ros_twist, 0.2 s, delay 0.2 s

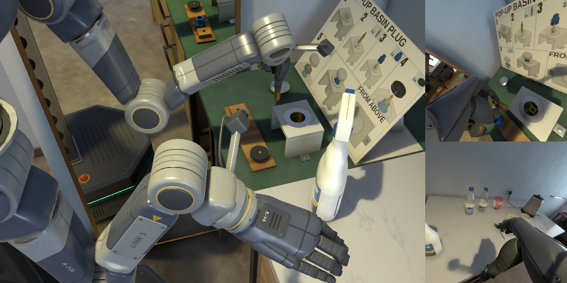R 475 -214 270, 29 23 -93, 86 -49 14, 96, tips 15 -12 123, 21 106 124, 4 106 125, -13 107 122, -28 104 102. L 520 268 158, 0 0 -100, -21 -98 0, 2, tips 15 -34 124, 16 -59 125, 7 -44 63, -10 -41 56, -22 -41 51. Base. Camera 349 -560 866, 1 68 -73, 100 -5 -4

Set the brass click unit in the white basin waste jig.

right_twist: {linear: {x: 0.000, y: 0.000, z: 0.000}, angular: {x: 0.00, y: 0.00, z: 0.00}}
right_gripper: {position: 0.096}
right_thumb: {thumb_x: 0.000, thumb_y: 0.000, thumb_z: 0.000}
right_index: {index_x: 0.000, index_y: 0.000, index_z: 0.000}
right_middle: {middle_x: 0.000, middle_y: 0.000, middle_z: 0.000}
right_ring: {ring_x: 0.000, ring_y: 0.000, ring_z: 0.000}
right_little: {little_x: 0.000, little_y: 0.000, little_z: 0.000}
left_twist: {linear: {x: 0.064, y: -0.047, z: 0.003}, angular: {x: -0.01, y: -0.02, z: 0.11}}
left_gripper: {position: 0.000}
left_thumb: {thumb_x: 0.000, thumb_y: 0.000, thumb_z: 0.000}
left_index: {index_x: 0.000, index_y: 0.000, index_z: 0.000}
left_middle: {middle_x: 0.000, middle_y: 0.000, middle_z: 0.000}
left_ring: {ring_x: 0.000, ring_y: 0.000, ring_z: 0.000}
left_little: {little_x: 0.000, little_y: 0.000, little_z: 0.000}
cmd_vel: {linear: {x: 0.000, y: 0.000}, angular: {z: 0.00}}
